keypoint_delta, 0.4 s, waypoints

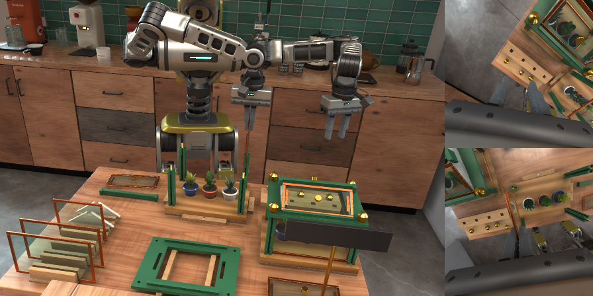R 99 440 1008, 0 100 0, -99 0 13, 4. L 361 455 1004, 0 100 0, -95 0 -30, 36. Base. Camera 735, 2 46 89, 100 -5 0

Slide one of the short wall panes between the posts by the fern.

R500604501495500500504500499 L500500500 B500500500
